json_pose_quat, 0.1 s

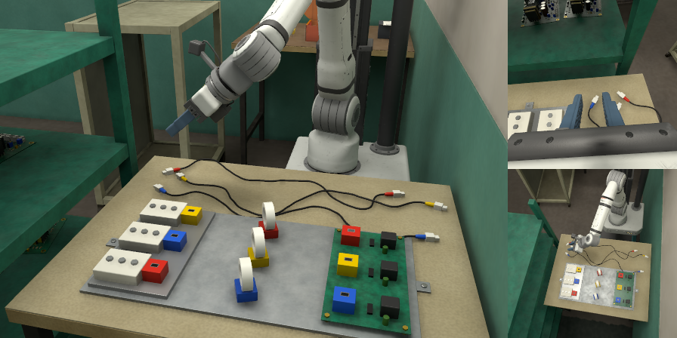R 491 -291 158, 0 -74 -67, -100 0 0, 30. Base. Camera 1337 72 519, -87 -21 -45, -23 97 0
{"arm": {"position": [0.491, -0.291, 0.158], "rotation": [0.289, 0.646, -0.645, 0.287], "gripper": 0.030}, "base": [0.000, 0.000, 0.000]}

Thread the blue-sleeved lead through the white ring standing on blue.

{"arm": {"position": [0.491, -0.291, 0.136]}}
